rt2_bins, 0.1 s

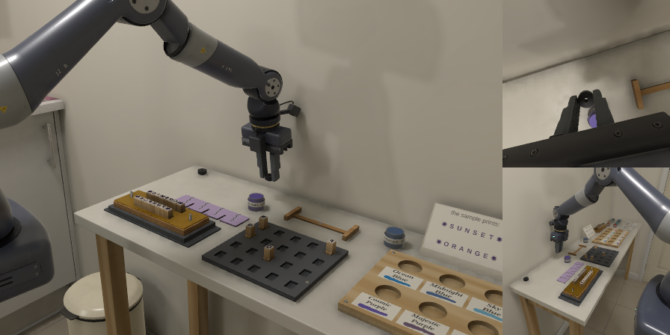R 689 -73 69, 16 2 -99, 13 -99 0, 23. Camera -95 -801 493, 66 66 -36, 71 -70 1

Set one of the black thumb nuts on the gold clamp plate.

0 111 127 129 128 128 128 224
